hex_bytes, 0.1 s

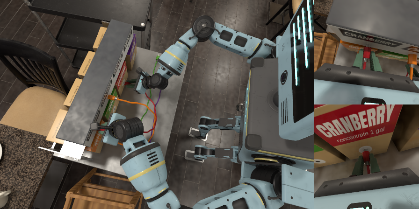R -84 862 420, -76 61 21, 26 0 97, 19. L -163 702 129, -58 80 14, 25 1 97, 20. Base. Camera 1717, 8 94 33, 100 -9 0

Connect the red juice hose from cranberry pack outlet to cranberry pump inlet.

81F809829800800800FEC82880981F7F580A7FCFFF800800800
